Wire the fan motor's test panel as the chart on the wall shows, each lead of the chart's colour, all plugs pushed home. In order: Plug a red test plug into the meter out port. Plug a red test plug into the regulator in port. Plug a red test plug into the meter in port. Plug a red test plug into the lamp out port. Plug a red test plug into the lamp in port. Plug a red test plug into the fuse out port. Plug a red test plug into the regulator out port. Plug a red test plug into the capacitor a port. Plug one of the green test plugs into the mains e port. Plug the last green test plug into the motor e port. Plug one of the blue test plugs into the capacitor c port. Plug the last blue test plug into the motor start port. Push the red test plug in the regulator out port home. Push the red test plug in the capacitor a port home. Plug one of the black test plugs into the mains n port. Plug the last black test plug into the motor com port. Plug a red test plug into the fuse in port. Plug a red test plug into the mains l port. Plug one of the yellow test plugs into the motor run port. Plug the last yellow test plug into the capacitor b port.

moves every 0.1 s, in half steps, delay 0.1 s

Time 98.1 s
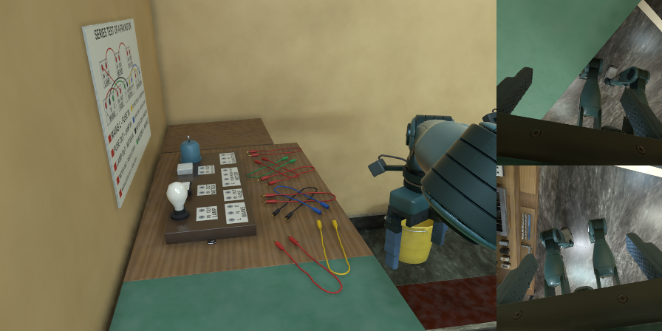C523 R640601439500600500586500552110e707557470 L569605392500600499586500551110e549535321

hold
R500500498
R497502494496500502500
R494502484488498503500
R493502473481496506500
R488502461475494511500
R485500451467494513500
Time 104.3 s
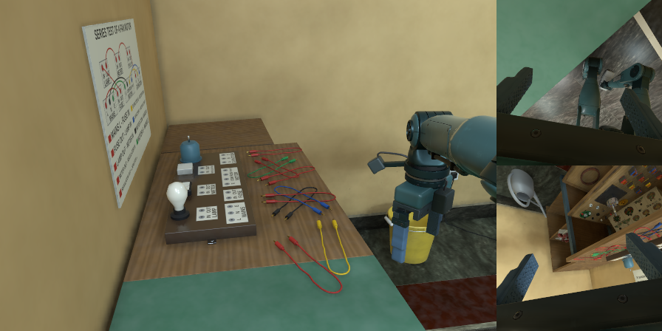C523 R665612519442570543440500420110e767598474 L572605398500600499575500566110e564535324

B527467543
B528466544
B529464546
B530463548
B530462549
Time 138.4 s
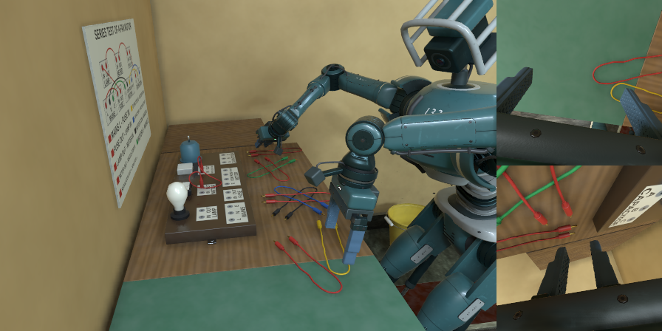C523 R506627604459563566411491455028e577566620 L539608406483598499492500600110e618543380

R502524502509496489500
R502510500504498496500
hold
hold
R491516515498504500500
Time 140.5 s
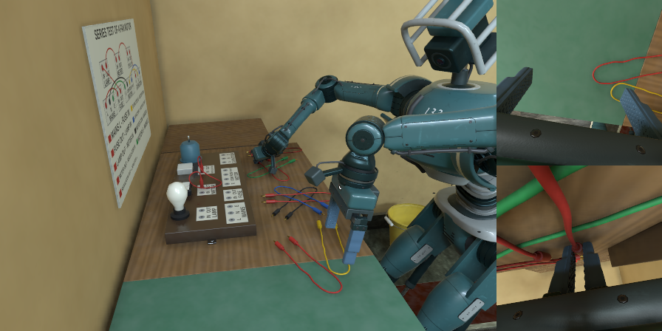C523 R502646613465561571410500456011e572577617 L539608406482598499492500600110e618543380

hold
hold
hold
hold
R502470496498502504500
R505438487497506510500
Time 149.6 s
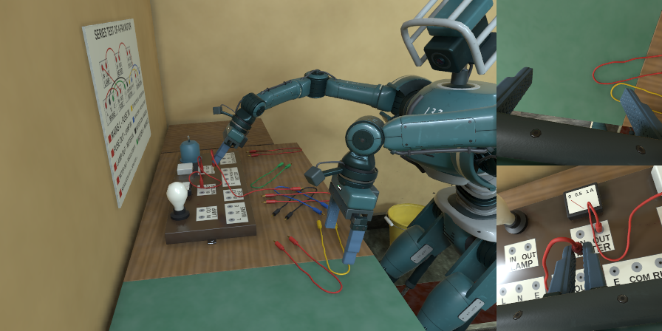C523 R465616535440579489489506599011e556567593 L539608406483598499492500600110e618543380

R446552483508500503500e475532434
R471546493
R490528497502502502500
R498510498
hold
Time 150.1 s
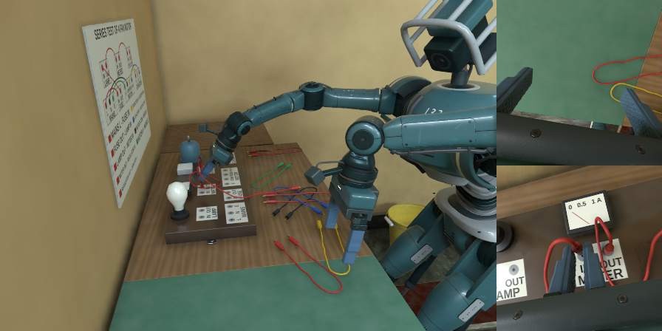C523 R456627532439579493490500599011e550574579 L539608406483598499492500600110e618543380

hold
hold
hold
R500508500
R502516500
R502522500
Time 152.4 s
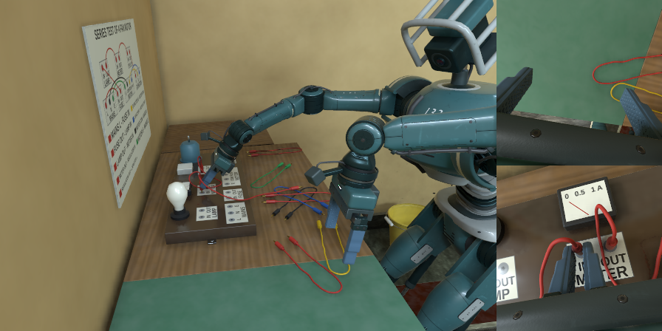C523 R456634532439579494490500599011e550578579 L539608406482598499492500600110e618543380

R502534500
R500536500
R500534500
R502530500
R502528500
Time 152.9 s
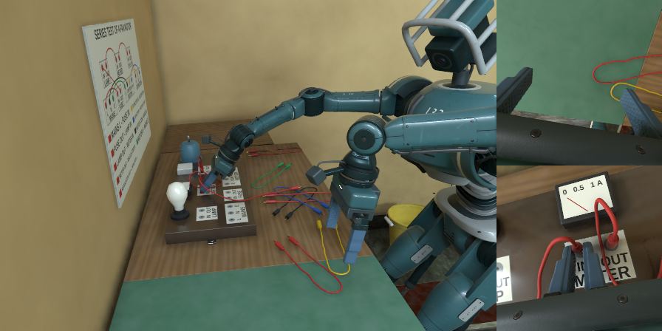C523 R456636532437578493490500599011e550579579 L539608406482598499492500600110e618543380

R502518500
R502508500
R502502500
R502498500e502488496
Re497490494
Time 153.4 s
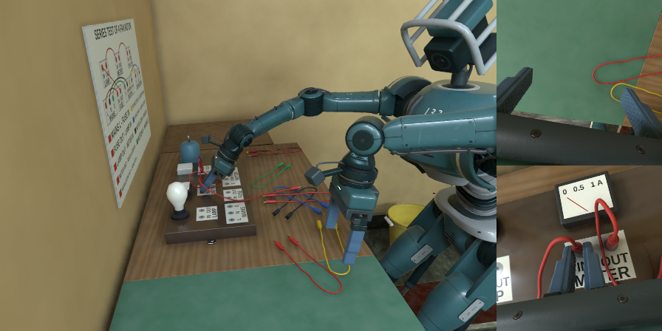C523 R456636532438579493490500599011e550579579 L539608406483598499492500600110e618543380

hold
hold
R502496500500500500517
hold
hold
hold
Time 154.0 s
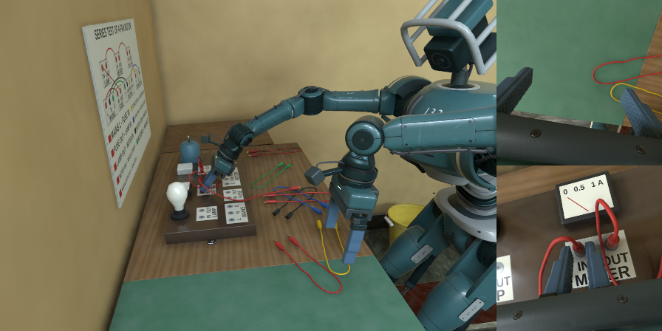C523 R456636532439579494490500599021e550578579 L539608406483598499492500600110e618543380

R500502500
hold
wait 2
R518476502
R536452502500500498500
R547434505505498489500
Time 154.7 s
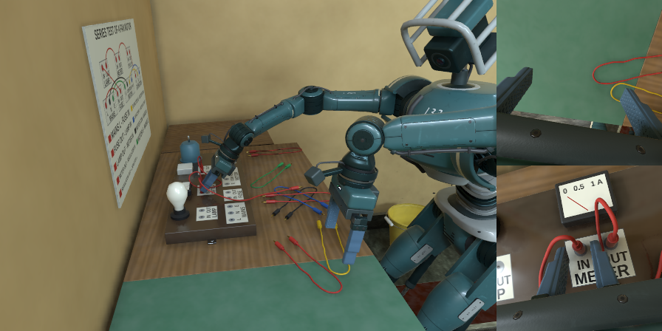C523 R458635532439579494490500599028e550577580 L539608406483598499492500600110e618543380

R549436505510496479500
R545434505513496470500
R545440505513496467500
R553454505514494464500
R563474506514494464500e500468482
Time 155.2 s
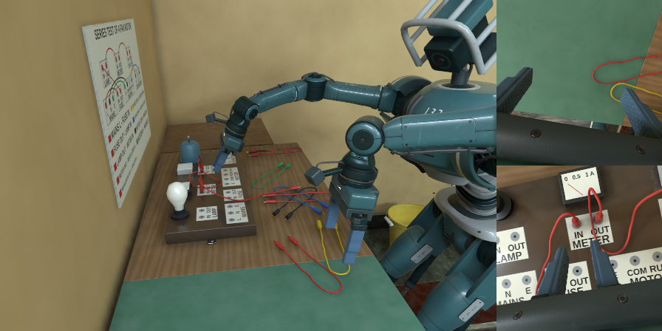C523 R470618534454589499487494599028e552566583 L539608406483598499492500600110e618543380

R569488509514494462500
R573494508512494463500
R575498508512494463500
R573498510512494463500
R573500508510494463500
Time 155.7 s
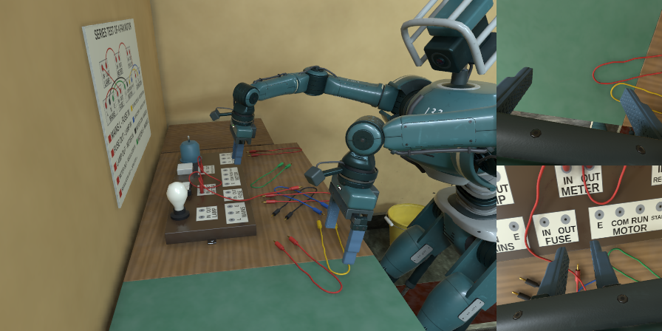C523 R487614536484598508478488597028e553561580 L539608406483598499492500600110e618543380

R573502508510494463500
R573504510510494463500e500498496
R573506508508494461500e500500496
R573510508508494461500
R571518509508494461500e498510498
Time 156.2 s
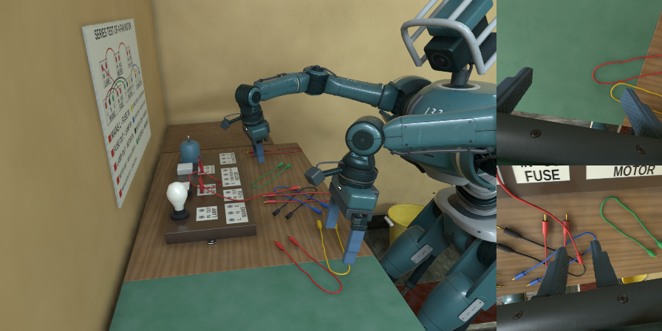C523 R506614538516597517469489594028e552561580 L539608406483598499492500600110e618543380

R565528509506496463500e497502494
R557540506506496463500e496502484
R545552503504496461500e489524475
R530562503504496463500e482546466
R517560504503496472500
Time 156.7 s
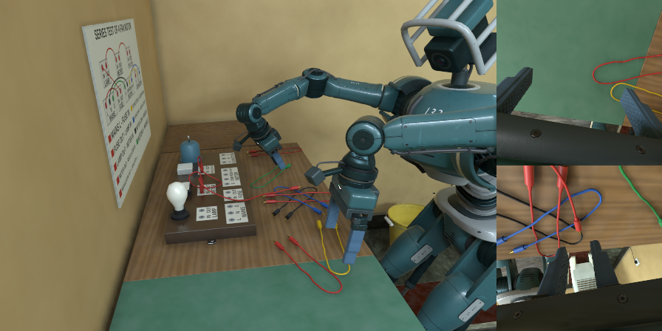C523 R522623540546586524462495592028e551564577 L539608406482598499492500600110e618543380

R510550501502496480500
R504528500501498490500
hold
R500500500500500500500
hold
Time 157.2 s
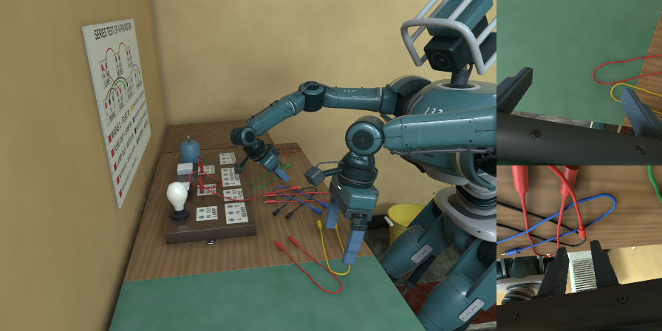C523 R524633540559577526459500591028e549573572 L539608406482598499492500600110e618543380

R502502502500500500492
R519518510
R536536518
R540546520500502500500
R534542515
R521536508
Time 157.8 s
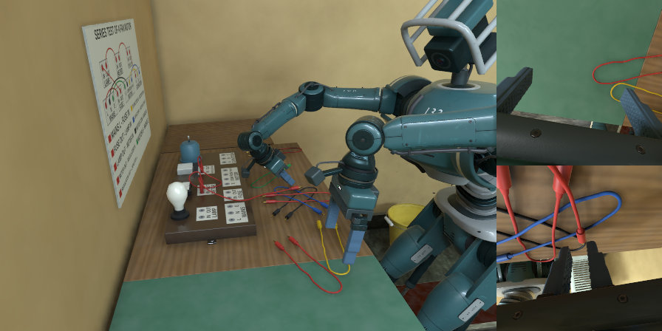C523 R530639543559577526459500591020e550574578 L539608406483598499492500600110e618543380

R511530505e500508504
R504524504
R504516502
hold
hold
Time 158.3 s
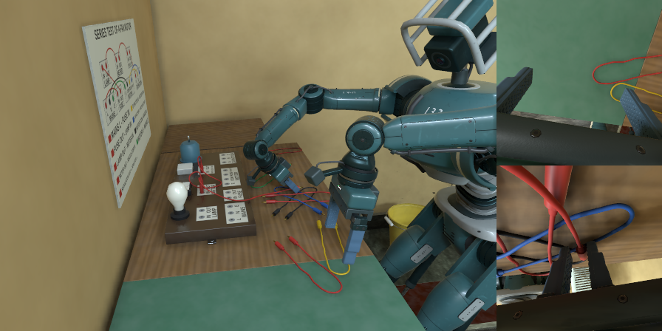C523 R533645545559577526460500592020e550577580 L539608406482598499492500600110e618542380

R502506502502500500480
hold
hold
hold
R498506504
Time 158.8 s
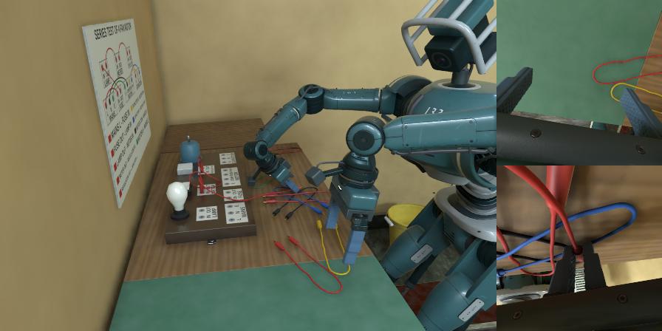C523 R534645544559577526460500592011e550577580 L539608406482598499492500600110e618542380

hold
hold
hold
R484478502500500504500
R470450499497500510500
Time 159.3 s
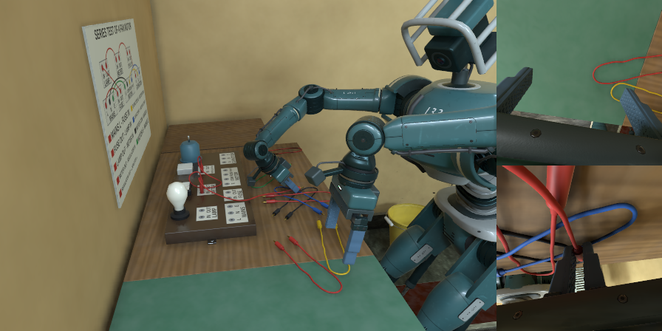C523 R534645544559576526460500592010e550577580 L539608406482598499492500600110e618542380

R465428492492500523500
R467424489489500533500e515438529
R462426482488502537500e517438524
R455434474488502537500
R444452466488502537500
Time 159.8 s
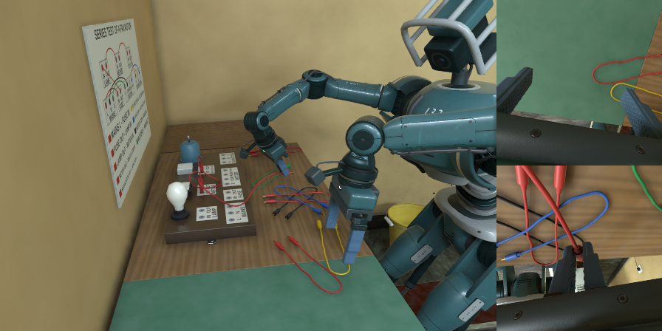C523 R524628541539590519461498592010e553565584 L539608406483598499492500600110e618543380

R434468461486502540500
R427482459486500540500
R427490457486500540500
R425496455486502538500e498490484
R425500455486502538500e496494482
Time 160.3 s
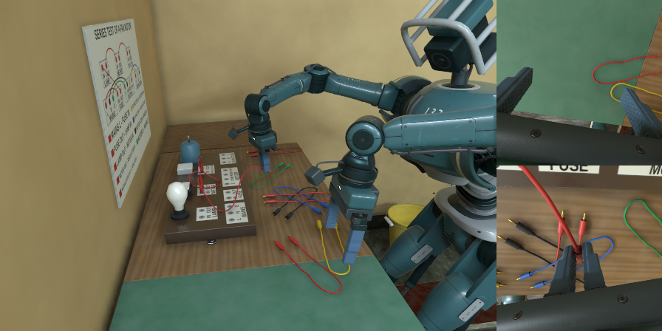C523 R507621531506600507463496593010e554560583 L539608406482598499492500600110e618543380

R425500457486502540500
R427500457486502540500
R425500455484502540500
R425502455484500538500
R425502455484500538500
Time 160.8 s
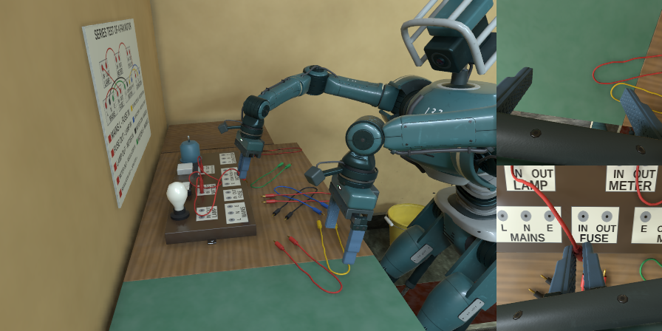C523 R487621519472596494467496594010e552561579 L539608406482598499492500600110e618543380

R425500457486500538500e494510479
R427502455484500538500
R427502455484502540500
R427506457484502538500
R429510459484500538500
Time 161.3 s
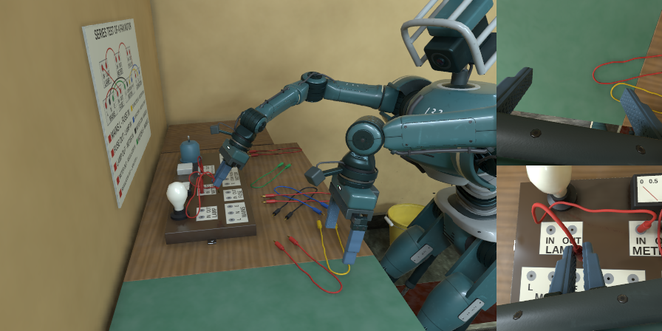C523 R468622508442580483469498595010e550565573 L539608406483598499492500600110e618543380

R447524469487500530500
R468534481492500521500
R487526491495500511500
hold
hold
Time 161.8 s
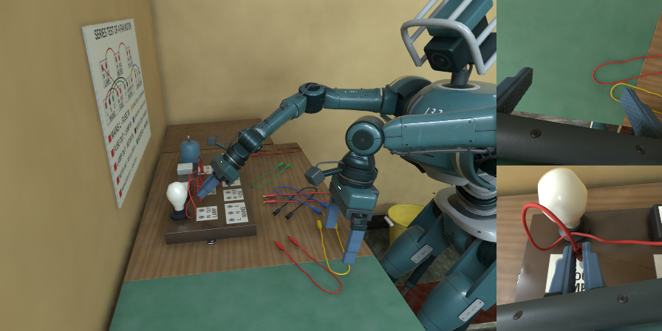C523 R458627502428565476469500595010e548573568 L539608406483598499492500600110e618543380

hold
hold
R500510502e500496496
R500518502
R500520500
R500518500
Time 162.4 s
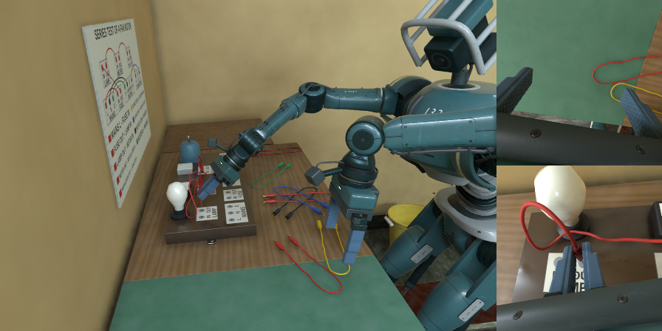C523 R458628502428565476469500595010e548573567 L539608406483598499492500600110e618543380

hold
hold
hold
R500502500
R500504498
R500508498
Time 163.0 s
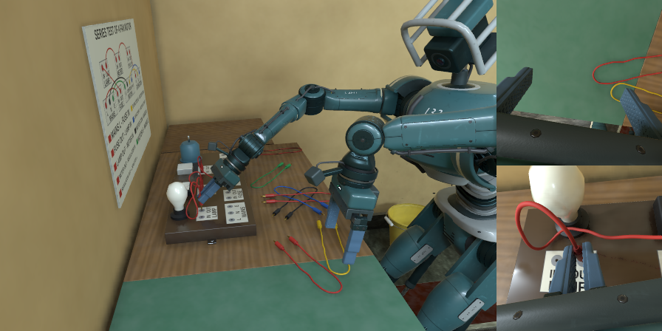C523 R458631502428565476469500595010e548574567 L539608406483598499492500600110e618543380

R500508500
R500510500
R500510500
hold
R500506500
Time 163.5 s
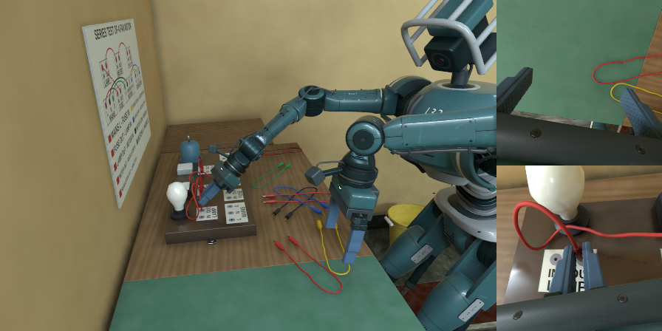C523 R458633502428565476469500595010e548575567 L539608406482598499492500600110e618543380

hold
hold
R500516500
R502526500
R502534500
R502534500
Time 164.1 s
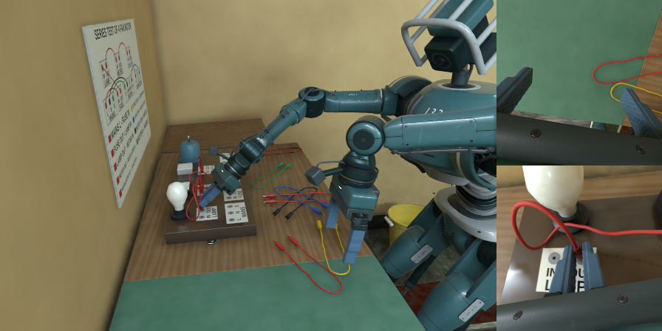C523 R458634502427565476469500595010e548576567 L539608406482598499492500600110e618543380

R500536500
R500534500
R502530500502500496500
R502528500
R502518500
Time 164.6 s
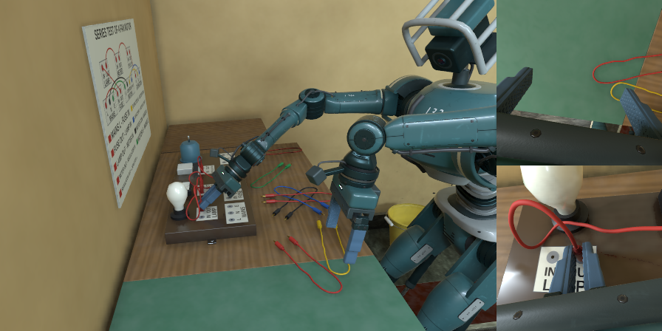C523 R458636502427563476469500595010e548578567 L539608406482598499492500600110e618543380

R502508500
R502502500
R502498500
R502496500
hold
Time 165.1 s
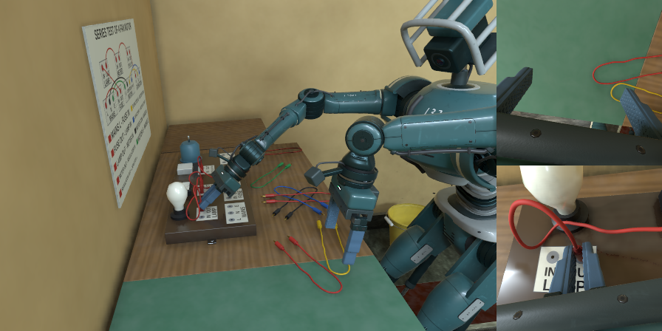C523 R458636502428565476469500595010e548578567 L539608406483598499492500600110e618543380

hold
R502496500500500500518
hold
hold
hold
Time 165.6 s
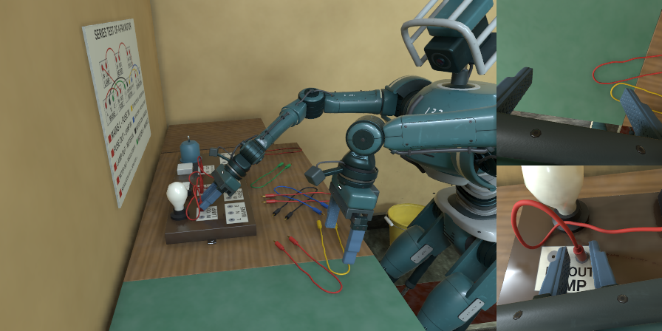C523 R459635502428565476469500595028e548577567 L539608406482598499492500600110e618543380

hold
hold
R523478508e504470524
R546458515502498500500
R552452519512492503500
R544462516521486504500
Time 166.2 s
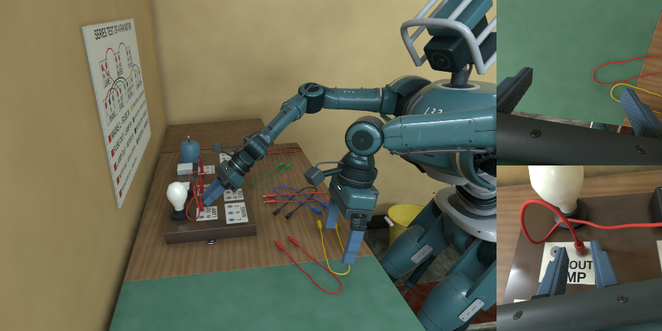C523 R463631504428565476468499595028e549572571 L539608406483598499492500600110e618543380

R533470511529480507500
R527472509533478507500
R523472508533476507500
R521472508533476507500
R523474510533478507500e513460505
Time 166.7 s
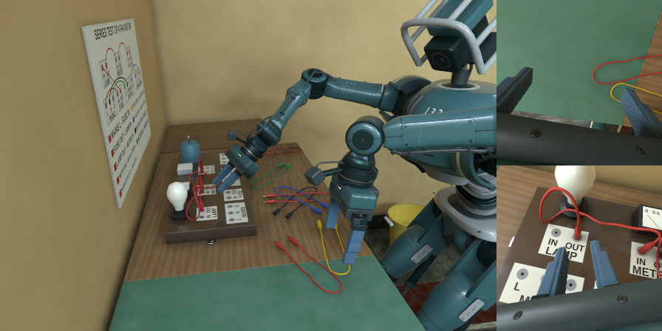C523 R472622507428566480453475585028e551562577 L539608406483598499492500600110e618543380

R523476512533478507500e513460505
R526482515533476507500e513464509
R528490517533476507500e513468511
R530494519533476505500
R532496519533478505500
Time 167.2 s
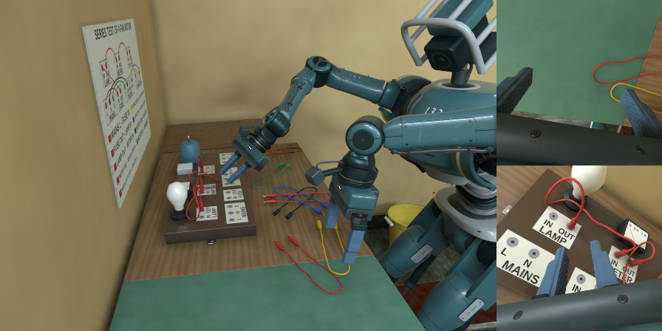C523 R478617510427567484440450562028e555553579 L539608406483598499492500600110e618542380

R532498519533478505500
R532498517533476505500e510492519
R532498517533476505500e510494521
R532500519533476505500e510490517
R532500519533476505500e508496519
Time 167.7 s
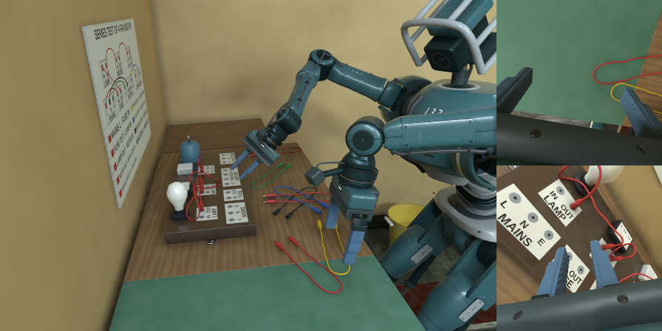C523 R487616515427568488433433531028e558549583 L539608406483598499492500600110e618543380

R530500519532478503500e508498521
R530500519532478503500
R530498519532476503500e510494515
R532500519532476503500e508500521
R532502519532476501500
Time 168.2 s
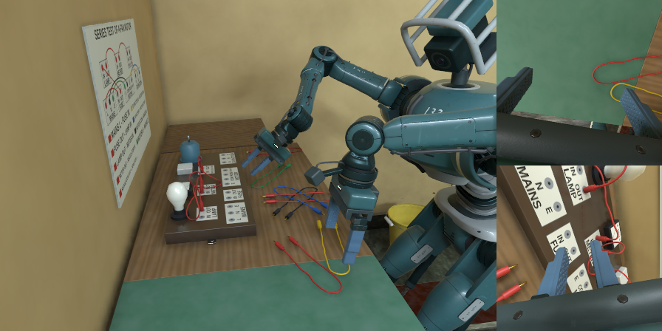C523 R495616520427568492432427495028e560547588 L539608406483598499492500600110e618543380

R532502519532476501500
R532502517532476503500e511490511
R532502519532476503500e508502515
R532502519532476501500e509496513
R532504519532478501500e509492511
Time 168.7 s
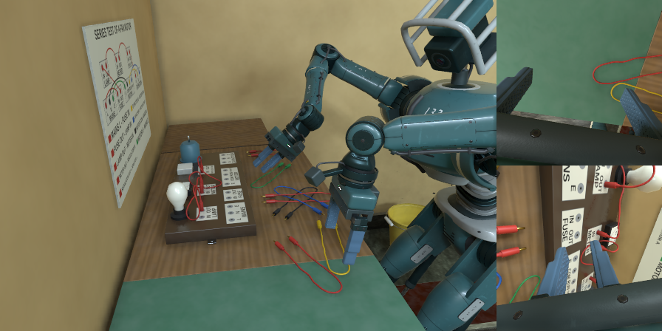C523 R503616525427568496439432459028e563545592 L539608406483598499492500600110e618543380

R532506519532478501500e505504514
R530506519532476499500e505504514
R530508519532476499500e507496509
R530510517534476498500e503504510
R530512515534476498500e501508510
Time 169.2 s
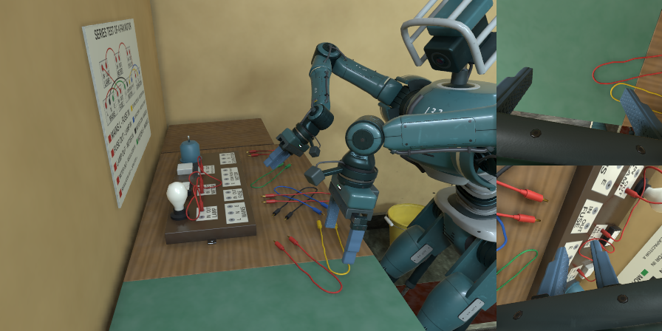C523 R512617530428569500451448430028e565544595 L539608406482598499492500600110e618542380

R528518517532476499500e499510508
R526522515532476499500e497514508
R519528512532476499500e492516501
R515532509532476497500e488522497
R511534507532476497500e485524495
